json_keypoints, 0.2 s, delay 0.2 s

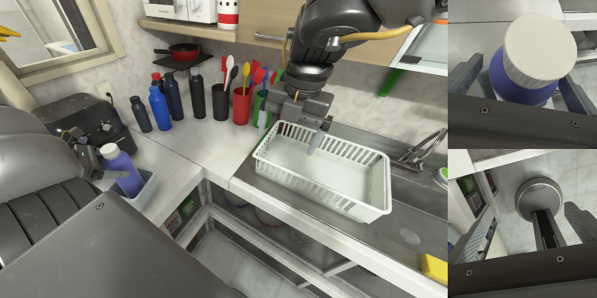R 448 90 374, 0 0 -100, 0 -100 0, 110. L 240 542 200, 72 -26 -64, -34 -94 0, 104. Head 33 45. Camera 118 45 640, 59 39 -70, 55 -84 0
{"right": {"points": [448.4, 90.6, 493.5, 448.4, 155.4, 373.4, 448.3, 25.4, 373.6]}, "left": {"points": [153.2, 573.5, 276.6, 218.8, 483.7, 200.1, 260.9, 599.9, 199.5]}, "head": [0.581, 0.781]}

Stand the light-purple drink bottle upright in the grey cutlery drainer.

{"right": {"points": [448.4, 90.5, 493.4, 448.4, 155.4, 373.4, 448.4, 25.4, 373.5]}, "left": {"points": [141.8, 578.0, 335.5, 207.4, 488.3, 258.8, 249.4, 604.6, 258.4]}}
